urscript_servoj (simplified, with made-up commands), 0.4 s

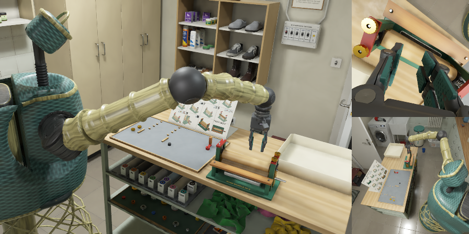R joints 133 38 29 79 -50 -70 153, 852 -429 215, 0 -1 -100, -69 73 -1, 37. Torso joints 628. Base. Camera -107 -1324 908, 46 78 -41, 87 -49 4
servoj([2.3165, 0.6577, 0.4983, 1.3865, -0.8775, -1.2245, 2.6676])
rq_move(171)
set_torso([0.628])
set_base([0.000, 0.000, 0.0000])

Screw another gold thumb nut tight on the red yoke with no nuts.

servoj([2.3444, 0.6417, 0.5639, 1.5496, -0.9227, -1.1973, 2.5401])
